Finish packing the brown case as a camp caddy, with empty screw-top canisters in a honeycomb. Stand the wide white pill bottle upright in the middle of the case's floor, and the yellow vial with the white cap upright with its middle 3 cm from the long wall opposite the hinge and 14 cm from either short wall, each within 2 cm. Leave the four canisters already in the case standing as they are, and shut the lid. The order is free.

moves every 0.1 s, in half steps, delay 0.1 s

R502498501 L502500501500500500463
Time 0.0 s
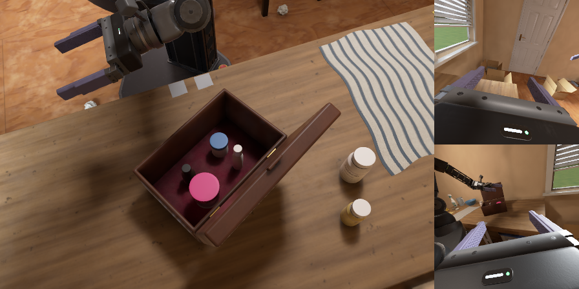C564 R319619437567519429428498431110e328585547 L418619348406520472472504596110e492550430

L517504503501496498500
L539510504502490497500
L568518506503486495500
L591526505504480493500
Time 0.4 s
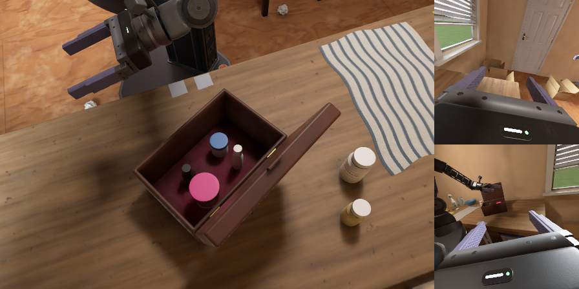C564 R319619437567519429428498431110e328585547 L424621349408522467468504594099e493549433

L603528505504476493500
L606530507505476491500
L609532506505476491500
L611530503505474491500
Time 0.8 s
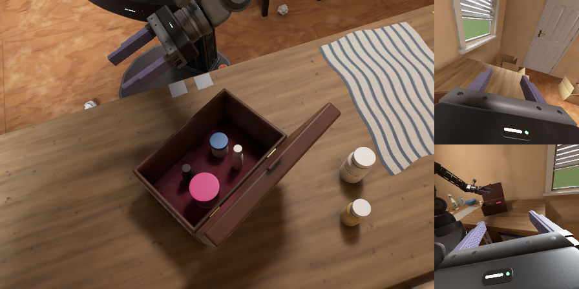C564 R319619437567519429428498431110e328585547 L446627350417529452451503587073e495548441

L609532502508474491500
L608532499508476491500
L610530496507476492500
L610530493508474493500
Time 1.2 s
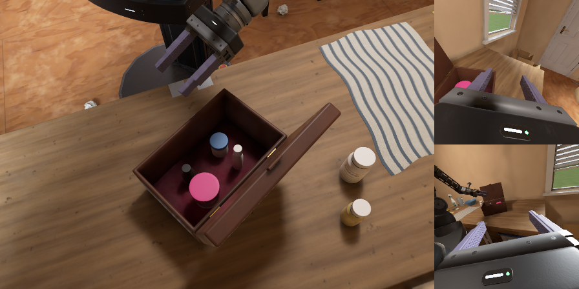C564 R319619437567519429428498431110e328585547 L471634351430536439436503576073e496548445

L610530493508474493500
L611530491508474493500
L610530488508474493500
L609530486507474495500
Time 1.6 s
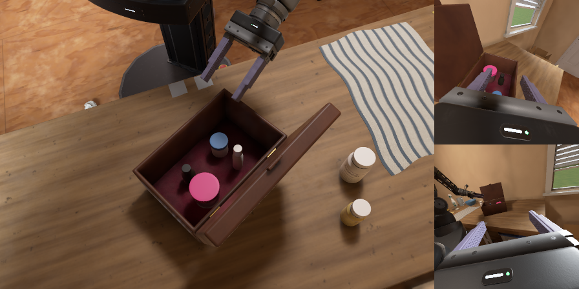C564 R319619437567519429428498431110e328585547 L495641349444543429422502562073e497549442

L610530484509474496500
L611530482510472494500
L608528480510472494500
L609528478509474496500
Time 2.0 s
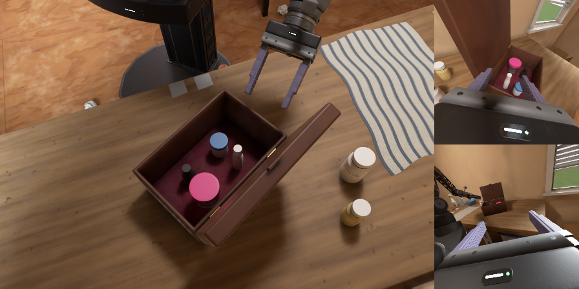C564 R319619437567519429428498431110e328585547 L520648346461550423411501546073e500552435

L608528476509474496500
L610528472509472496500
L609526474509472496500
L609528474509474496500
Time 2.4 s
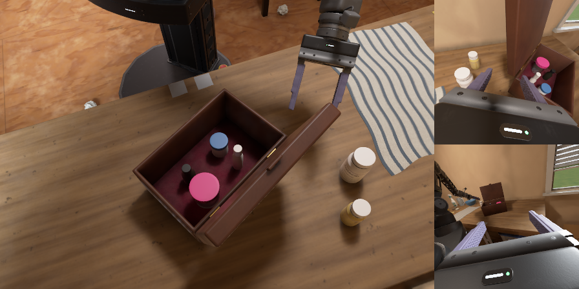C564 R319619437567519429428498431110e328585547 L544654340477557421404500528073e504558426

L605526472508474498500
L603526473508474498500
L588522478507478499500
L563516485505482498500
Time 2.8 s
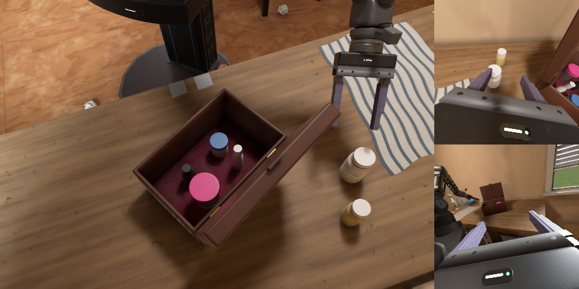C564 R319619437567519429428498431110e328585547 L567660335492563423401500510073e509567416

L537508491503488499500
hold
hold
hold
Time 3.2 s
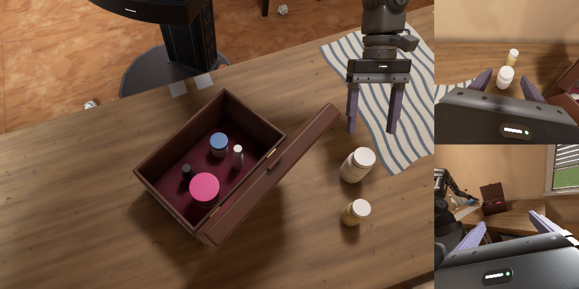C564 R319619437567519429428498431110e328585547 L574662333497564423400499503073e511571413

L500498500
L499502497
L500512488
L498524476
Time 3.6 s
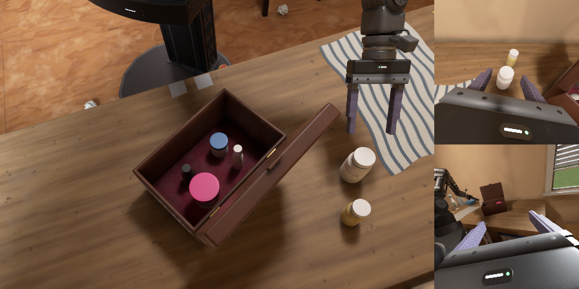C564 R319619437567519429428498431110e328585547 L573662333497564423400500503073e511571413

L496536466
L496542463
L495536468
L498526476
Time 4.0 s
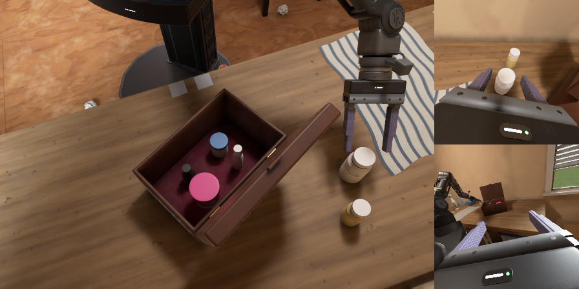C564 R319619437567519429428498431110e328585547 L573671325497564423400499503073e513577408

L499520481
L499514486
L499506493
hold
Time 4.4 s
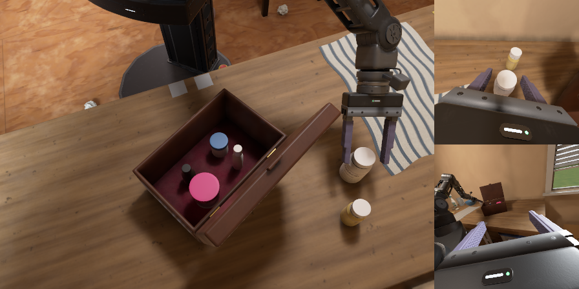C564 R319619437567519429428498431110e328585547 L573675321497564423400500503073e513582405

hold
L499498502500500500460
L497498501500500500460
L500498500500500500460
L500498500500500500460
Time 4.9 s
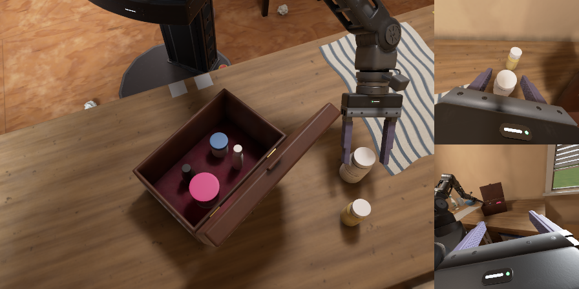C564 R319619437567519429428498431110e328585547 L572675321497564423400500503070e513582405

L499500502500500500460
L499500502500500500460
L499498502500500500490
L500498500500500500490
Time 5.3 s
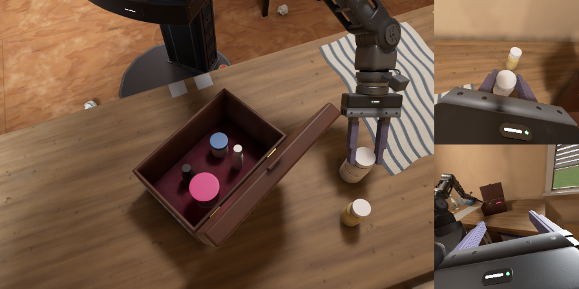C564 R319619437567519429428498431110e328585547 L572675321497564423400500503046e513582405

L502498501500500500490
hold
hold
hold
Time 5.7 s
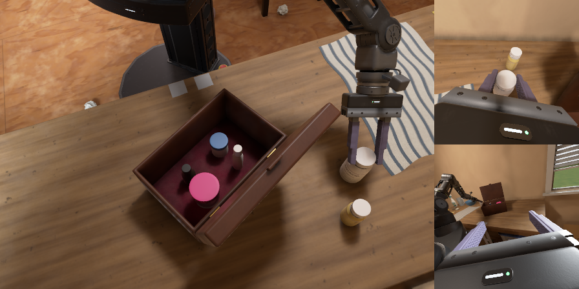C564 R319619437567519429428498431110e328585547 L572675321497564424400500503046e513582405

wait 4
L499498502
hold
hold
L499476502
L495452509
R499500502 L479436529500504500500
L464430551500508500500
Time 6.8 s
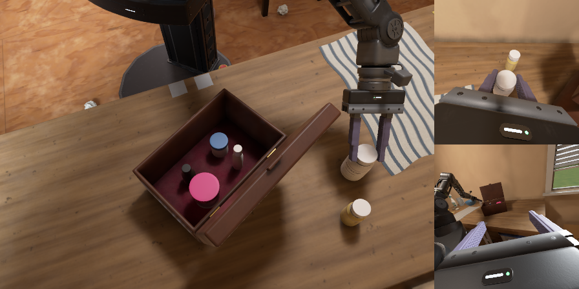C564 R319619437567519429428498431110e328585547 L572670322498564423400500503046e512578407

L454430566500508500500
L448432572500510500500
L444434572502510501500
L438436569502508501500
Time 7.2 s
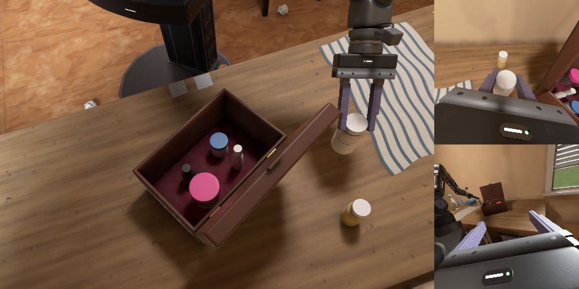C564 R319619437567519429428498431110e327585547 L563655335494564423400501508046e506562420

L428440558
L418446543501500503500
L408456521501494503500
L402468500502488501500
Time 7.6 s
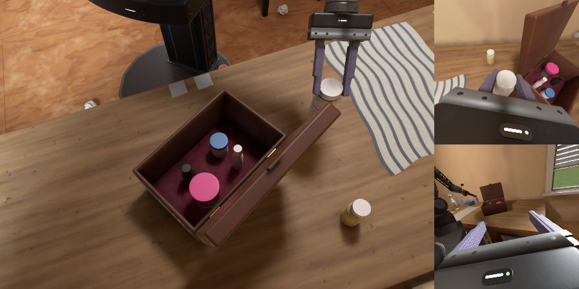C564 R319619437567519429428498431110e327585547 L547642347492564424401500510046e498549442

L400480478502482501500
L403490464500478500500
L405498456500476500500
L406502451500474500500
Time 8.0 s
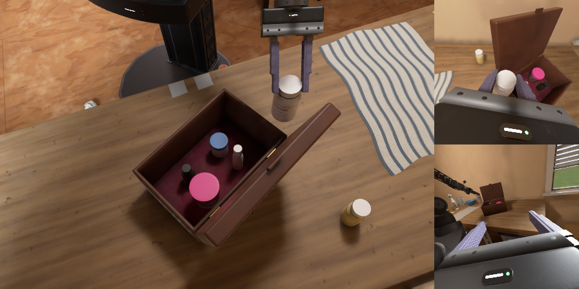C564 R319619437567519429428498431110e328585547 L525637343502564423400500497046e493546458

L408504451500474500500
L410502452500474500500
L413500451500476500500
L418500454500478500500
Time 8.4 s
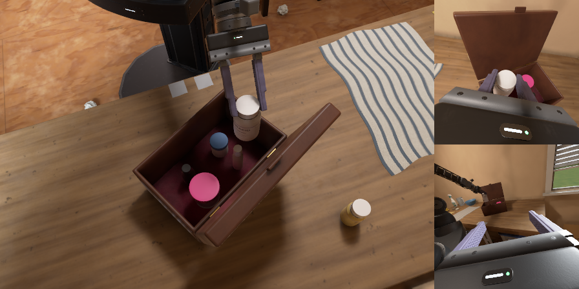C564 R319619437567519429428498431110e328585547 L505638332517564426403500477046e494546452

L435502465500482500500
L454500476498486499500
L477498487
hold
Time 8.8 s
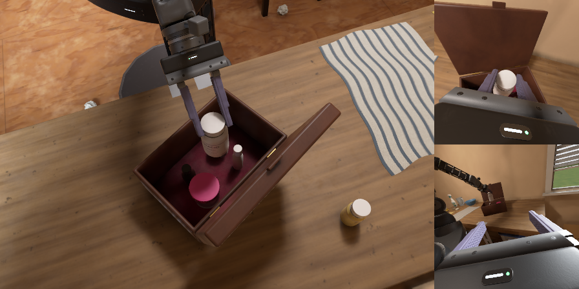C564 R319619437567519429427498431110e328585547 L490638324528564429407500463046e492547439

L502500501
hold
hold
L502518501
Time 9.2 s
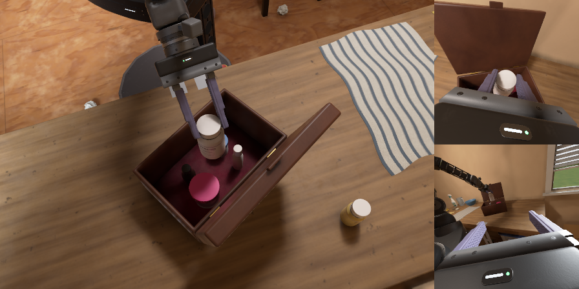C564 R319619437567519429428498431110e327585547 L489638323528564429407500463046e491547438

L502540501
L503556499
L503566499
L502570501
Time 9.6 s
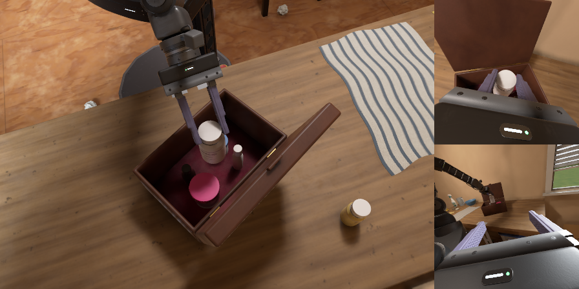C564 R319619437567519429428498431110e328585547 L489646323529564429407500463046e491549433

L502572501
L502570501
L500566500
L502552501
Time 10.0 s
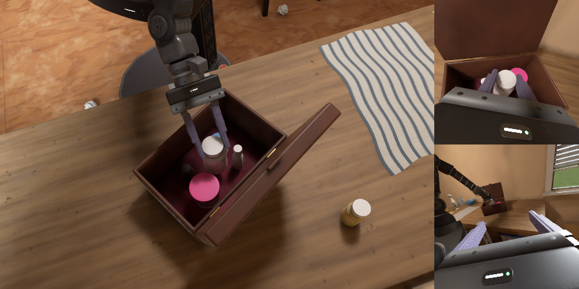C564 R319619437567519429428498431110e328585547 L489662323528564429407500463046e490553422

L502536501
L502524501
L502518501500500500510
L502510501
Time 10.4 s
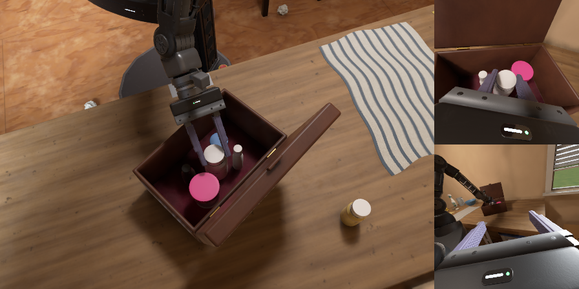C564 R319619437567519429428498431110e328585547 L489671323528564429407500463046e489557414

hold
hold
hold
hold
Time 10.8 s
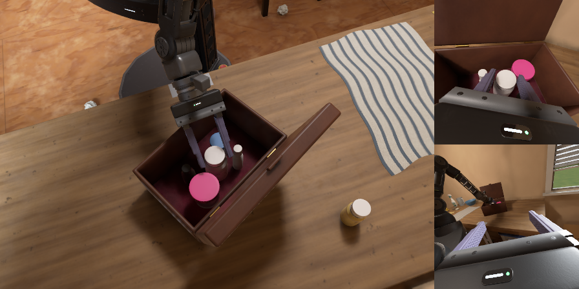C564 R319619437567519429428498431110e328585547 L489673323528564429407500463056e489558413

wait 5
L503500499
hold
hold
hold
L498476508
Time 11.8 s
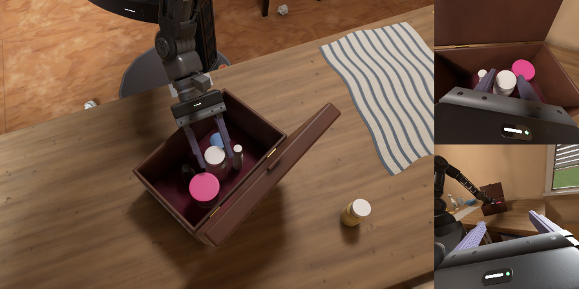C564 R319619437567519429428498431110e327585547 L489673323528564429407500463056e489558413

L496450516
L496426528502498501500
L501412535502498501508
L518412549503496502500
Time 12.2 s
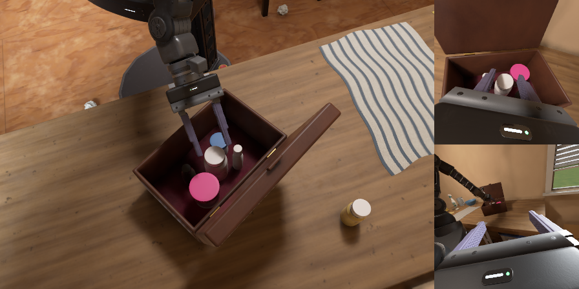C564 R319619437567519429428498431110e327585547 L488660327529564429407500462056e490553422

L536420562505492503500
L550430570507490504500
L557436574508490502500
L563440572508492502500
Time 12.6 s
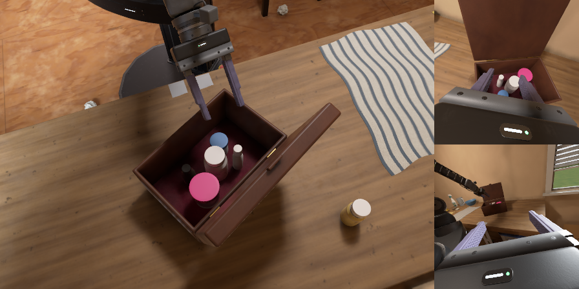C564 R319619437567519429428498431110e327585547 L496643341531567433409500458064e493546447

L570444567510494503500e514512609
L582454553509498505500e520520591
L593466539510504506500
L601486513511512504500
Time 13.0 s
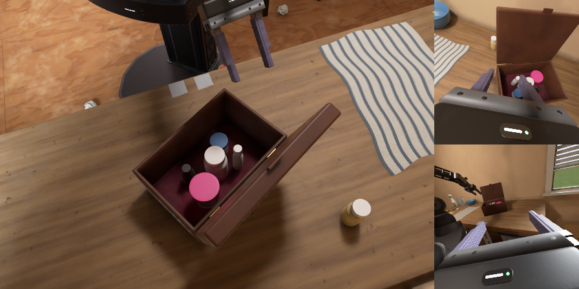C564 R319619437567519429428498431110e327585547 L512632354531572438410500456064e496548472

L603504489510518503500
L599522471508522502500
L593532458508526502500
L587534452507528499500
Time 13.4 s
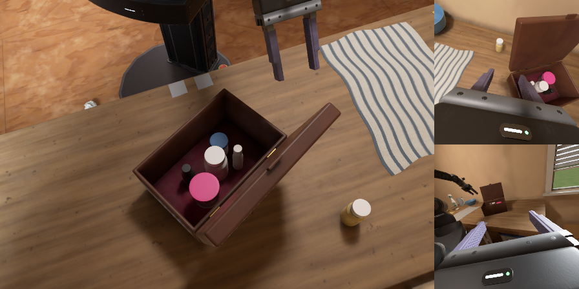C564 R319619437567519429428498431110e327585547 L534634351519577439405499469064e506553472

L581536449505526498500
L580538444505524498500e581564442
L576542439507524499500e583580439
L568546433507518499500
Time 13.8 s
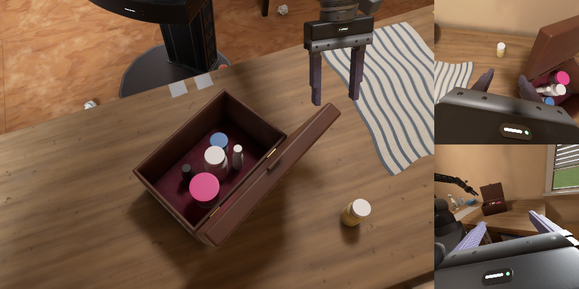C564 R319619437567519429428498431110e327585547 L552642339507580441401500488064e523564459

L559546423505512498500
L545546415505506498500
L535548409
L522546407504494497500
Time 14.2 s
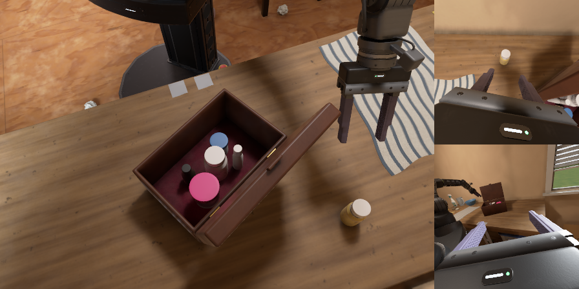C564 R319619437567519428427498431110e328585547 L564653322500583445400499497064e535583441

L512542410504490497500
L503530426502488497500
L500522447502490497500
L500508472501494498500
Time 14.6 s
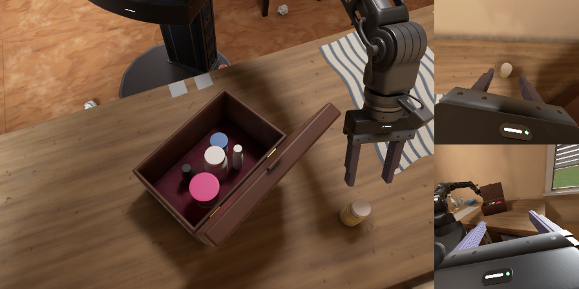C564 R319619436567519429427498431110e328585547 L566662304504585447400499491064e533597420

L500500491498496499500
hold
hold
hold
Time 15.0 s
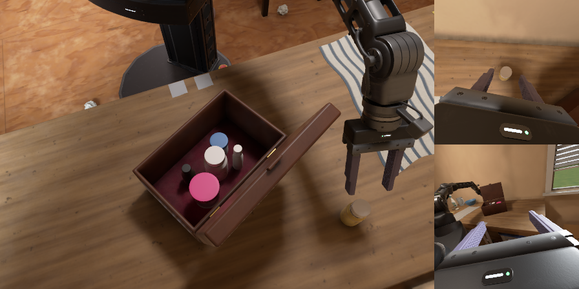C564 R319619437567519429428498431110e327585547 L566663302506585447401500489064e532599416

hold
L501514494
L502530485
L501544478
L502550476
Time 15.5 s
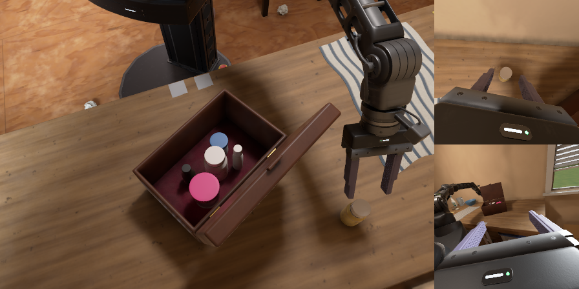C564 R319619437567519429428498431110e327585547 L567666300505585447401500489064e531602414

L503546479
L503534483
L502524488
L500518491
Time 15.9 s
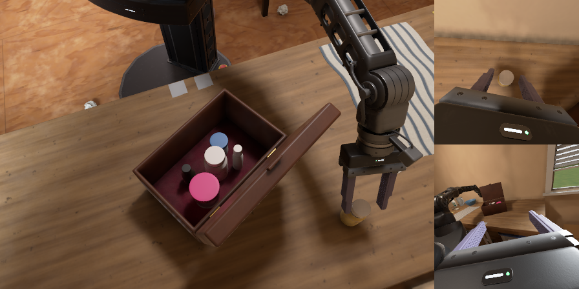C564 R319619436567519429428498431110e327585547 L567676295505585447401500489064e528611407

L502510497
hold
hold
L499496502500500500460
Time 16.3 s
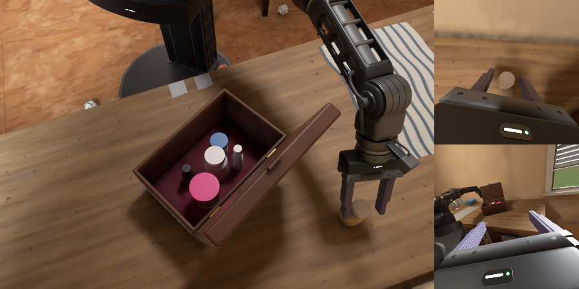C564 R319619437567519429428498431110e327585547 L567679294505585447401500489064e527614405

L499496502500500500460
L500498500500500500460
hold
L499498502500500500460
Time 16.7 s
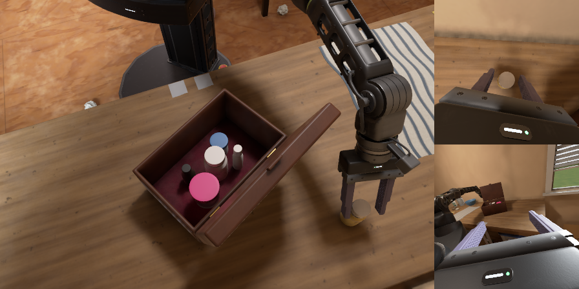C564 R319619437567519429428498431110e327585547 L567679294505585447401500489058e526614405

L499498502500500500460
L501498503500500500460
L499498502500500500490
L499498502500500500490
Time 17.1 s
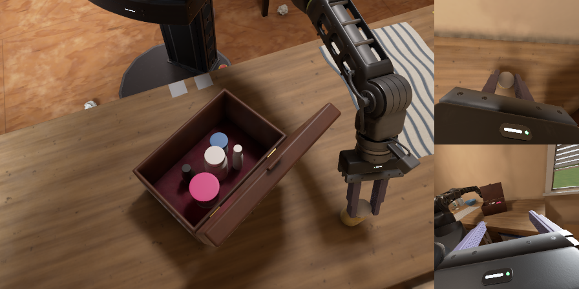C564 R319619437567519429428498431110e327585547 L567679294505585448401500489037e526614405

L499498502500500500490
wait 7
L499498502e499492502
hold
hold
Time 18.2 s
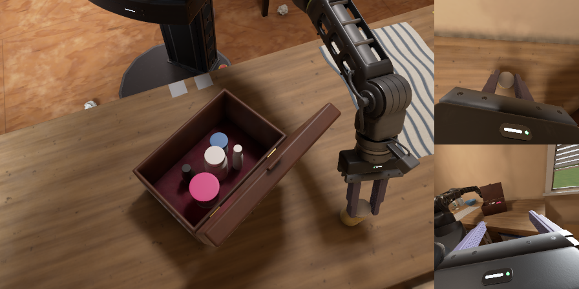C564 R319619437567519429428498431110e327585547 L567679294505585448401500489037e526613405

hold
hold
L500476504
L499454511
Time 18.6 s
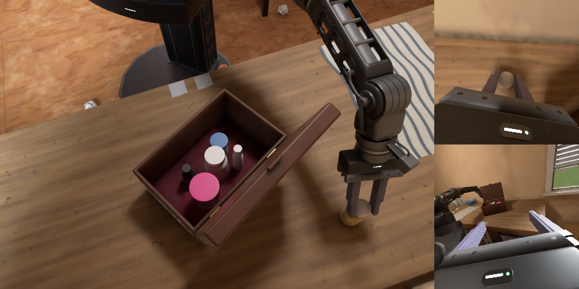C564 R319619437567519429428498431110e327585547 L567679294505585448401500489037e526613405

L497446542500502500500
L493452574498504499500e547422591
L491460598499506502500e540416605
L486468607501506503500
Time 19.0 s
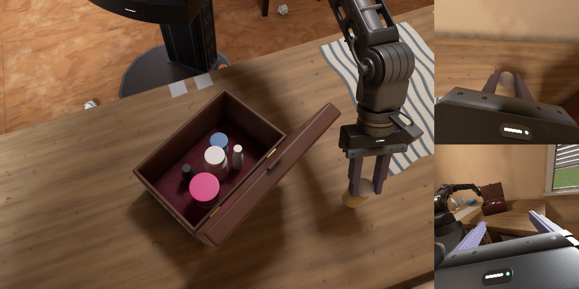C564 R319619437567519429428498431110e327585547 L566668305506584447400501490037e533601417

L480466606502506501500
L469464600
L455458592
L443454580501498503500
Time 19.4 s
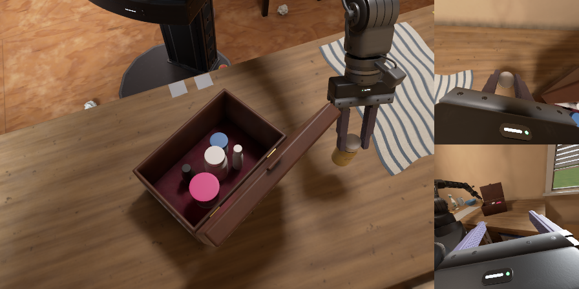C564 R319619437567519429428498431110e327585547 L561661327505585447400501493037e535583439

L430448566501496503500e447416557
L420446552501494503500
L412446533502490501500
L408448521502488501500
